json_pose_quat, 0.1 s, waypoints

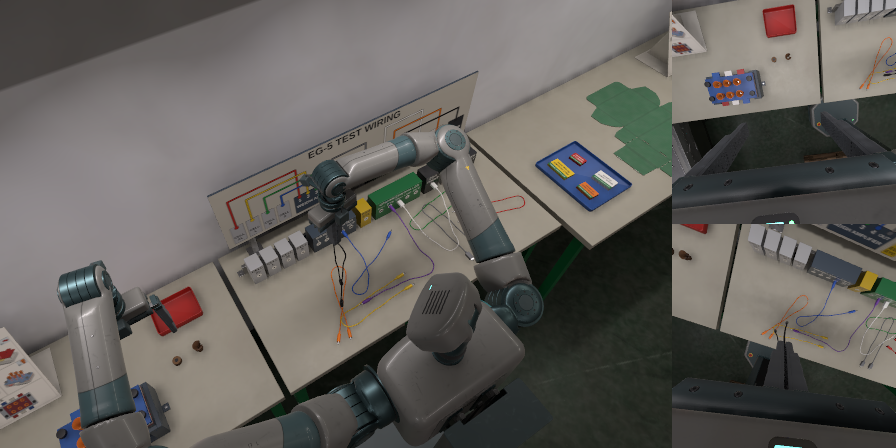R 495 15 423, 0 0 -100, 19 -98 0, 2. L 428 552 542, 0 0 -100, 0 -100 0, 128. Base. Camera -135 354 1513, 50 -28 -82, -53 -85 -4
{"right": {"position": [0.495, 0.015, 0.423], "rotation": [0.002, 0.996, 0.093, 0.000], "gripper": 0.002}, "left": {"position": [0.428, 0.552, 0.542], "rotation": [0.001, 1.000, 0.001, -0.001], "gripper": 0.128}, "base": [0.000, 0.000, 0.000]}

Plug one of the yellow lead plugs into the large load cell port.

{"right": {"position": [0.495, 0.016, 0.423], "rotation": [0.002, 0.996, 0.091, 0.000], "gripper": 0.000}, "left": {"position": [0.428, 0.551, 0.542], "rotation": [0.000, 1.000, 0.001, 0.000]}}
